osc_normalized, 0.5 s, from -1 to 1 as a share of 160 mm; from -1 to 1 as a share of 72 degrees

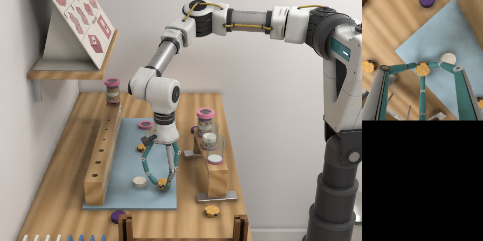R 532 -54 39, 0 0 -100, 23 -97 0, 38, tips 0 -25 199, 22 13 199, -22 13 199. Base. Camera 685 1235 868, -14 -89 -43, -99 15 1

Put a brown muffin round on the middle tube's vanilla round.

[-0.290, -0.149, 0.645, 0.000, 0.000, 0.000, 0.59, 0.000, 0.000, 0.000, 0.007, 0.000, 0.001, -0.007, 0.001, -0.001, 0.000, 0.000, 0.000]
